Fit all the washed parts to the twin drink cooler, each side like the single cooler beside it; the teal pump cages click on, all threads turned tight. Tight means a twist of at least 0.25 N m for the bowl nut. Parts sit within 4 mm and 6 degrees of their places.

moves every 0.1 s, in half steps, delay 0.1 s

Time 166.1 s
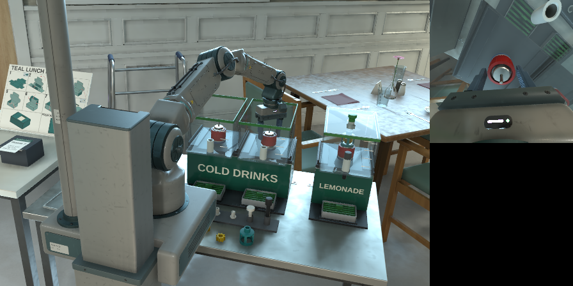C524 R556677648500600500418500443066e502589585

R500500500500384500500
R500500500500384500500
R500498500500384500500
R502498499500384500500
R502498499501384498500
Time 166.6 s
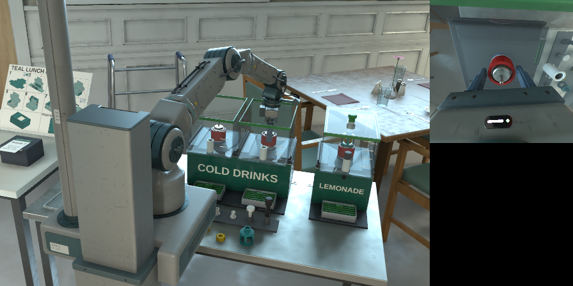C524 R556677648500600500506500400066e506588582

R502500499501384498500
R498500499500384500500
R500500500500384500500
R500500500500384500500
R500500500500384500500
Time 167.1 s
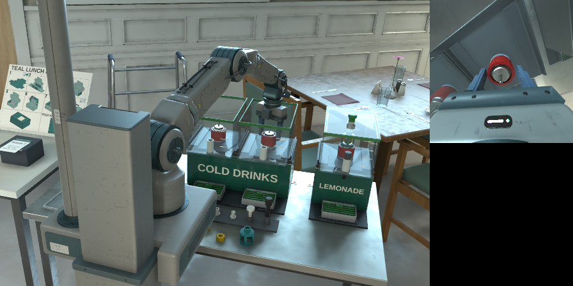C524 R557677648500600500588500453066e511587579

R500500500500384500500
R500500500501384498500
R500498500501384498500
R500498500500384500500
R500500500500384500500
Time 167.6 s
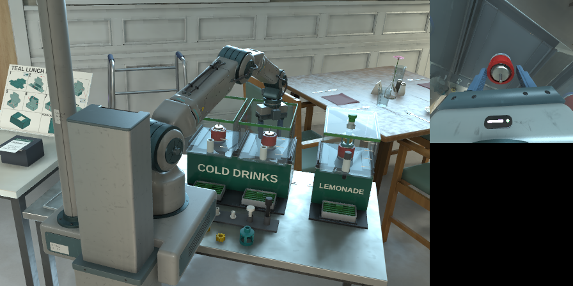C524 R556677648500600500586500550066e515587576

R500502500500384500500
R498500499501384498500
R500498500501384498500
R500498500500384500500
R502498501500410500500
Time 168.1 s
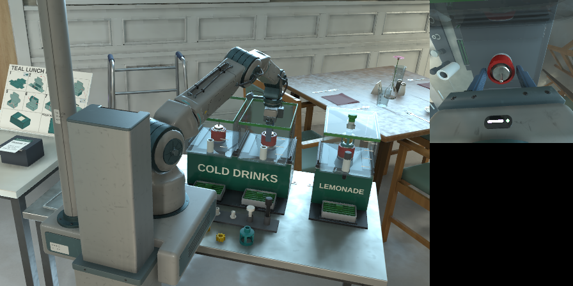C524 R556677648500600500503500600066e520588574

R500500500500452500500
hold
hold
R500500500500502500460
R500500500500500500460
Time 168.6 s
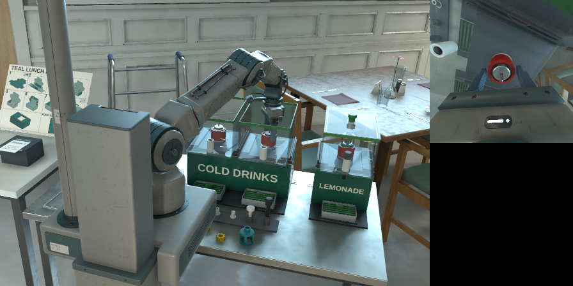C524 R556677648500600500482500598057e521589573

R500500500500500500460
R500500500500500500490
R500500500500524500490
R500500500500568500490
R500500500500602500500
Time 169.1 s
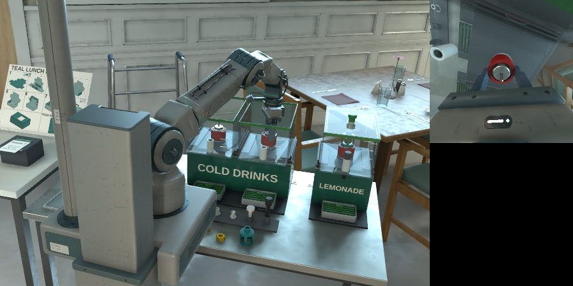C524 R556677648500600500501500600057e520589574

R500500500500614500500
R500500500500616500500
R499500502500616500500
R499500502499616502500
R501502502501616502500
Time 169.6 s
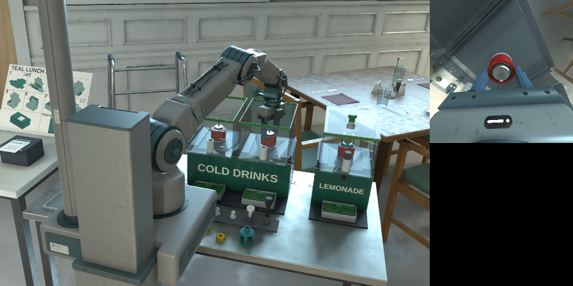C524 R556677648501600500585500552057e515587576

R501502502501618502500
R501502502499618502500
R503502503499616502500
R503502503499616502500
R503502503501616502500
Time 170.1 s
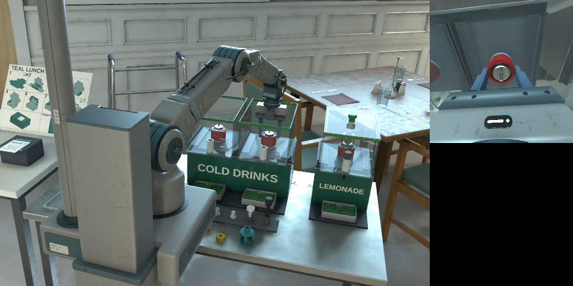C524 R556677648501600500589499455057e511587579

R503502503502616501500
R503502503502616501500
R505502503502616501500
R506502502502616501500
R506502502502618501500
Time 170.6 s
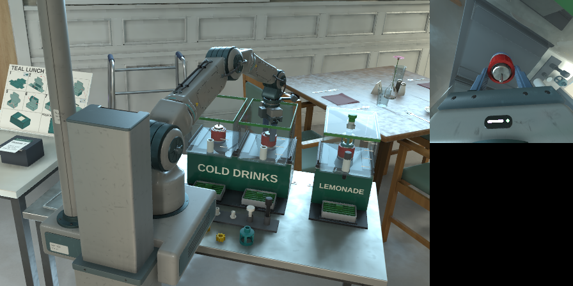C524 R556677648500600499509499400057e506588582

R506502500502618501500
R506502500500616500500
R506502500500616500500
R505502497500616500500
R505502497500616500500
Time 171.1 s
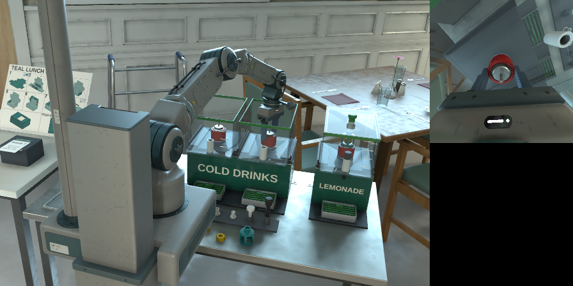C524 R556677649500600500420500441057e502589585

R505502497500616500500
R505502497500592500500
R503502497498550499500
hold
hold
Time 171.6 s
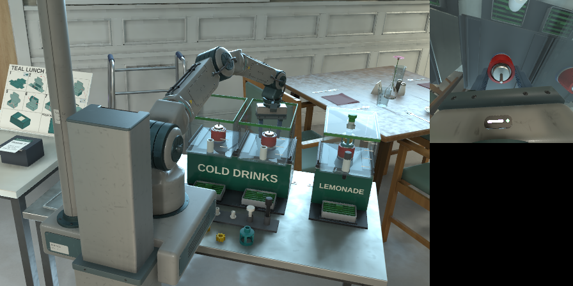C524 R556677649500600501400500499057e500590586

hold
R503502495500500500510
hold
R503502497
R499500502498498499500
R498500501498474499500
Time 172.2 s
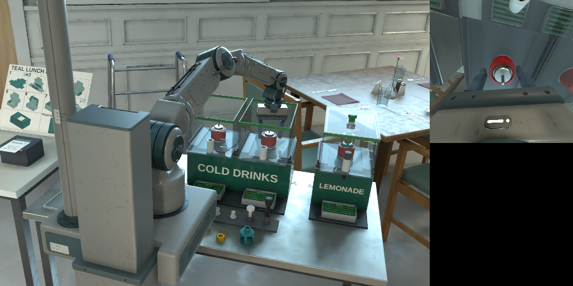C524 R557677648500600501400500500067e500591586

R498500499500432500500
R500500500500398500500
R500500500500386500500
R500500500500384500500
R501500498500384500500
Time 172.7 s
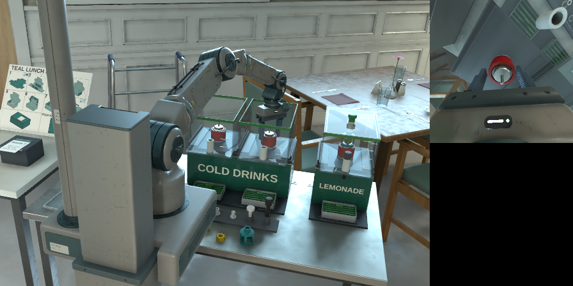C524 R556677648500600500424500435067e503589584

R501498498501384498500
R500500500501384498500
R500498500500384500500
R502500501500384500500
R502498499500384500500
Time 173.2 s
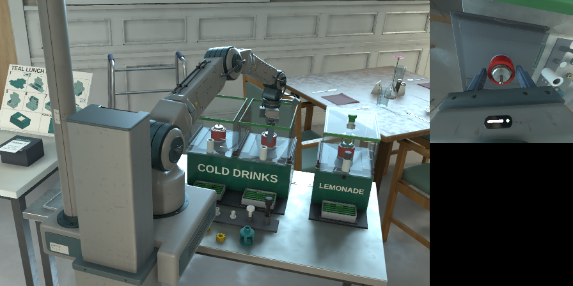C524 R556677648500600500516500401067e508588581

R500500500500384500500
R500500500500384500500
R500502500500384500500
R501500498501384498500
R500498500501384498500
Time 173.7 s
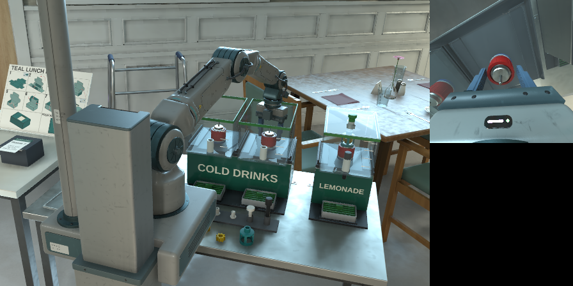C524 R556677648500600500592500462067e512587578

R500498500500384500500
R500500500500384500500
R500500500500384500500
R498500499501384498500
R500500500501384498500
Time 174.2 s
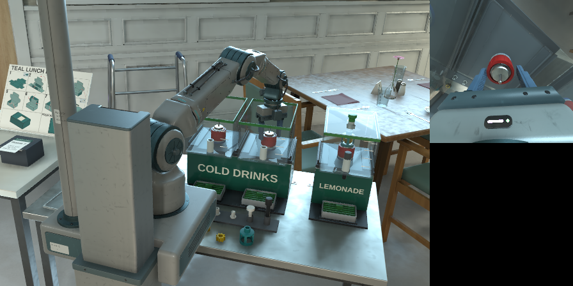C524 R556677648500600500581500559067e517588576

R500500500501384498500
R502498501500384500500
R500500500500384500500
R500500500500410500500
R498500499500452500500
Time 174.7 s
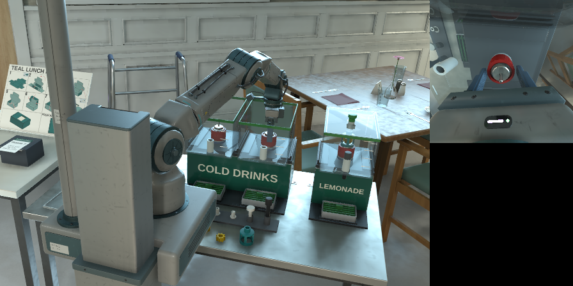C524 R557677648500600500494500600067e521589573

hold
hold
R500500500500500500460
R500500500500500500460
R500500500500500500460
